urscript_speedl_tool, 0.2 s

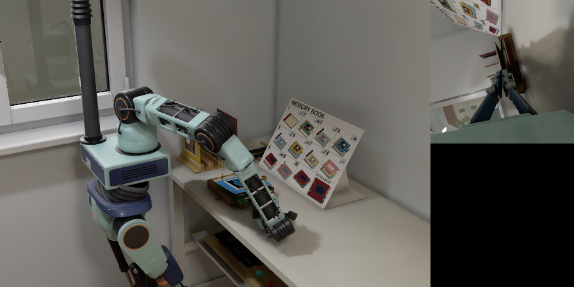R 123 899 1766, -22 8 97, 4 100 -8, 3. Base. Camera 954, 0 37 93, 100 1 0

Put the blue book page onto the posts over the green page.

speedl(in_tool([0.001, 0.008, 0.001, 0.00, 0.00, 0.00]), a=5)
rq_move(211)
set_base([0.000, 0.000, 0.00])
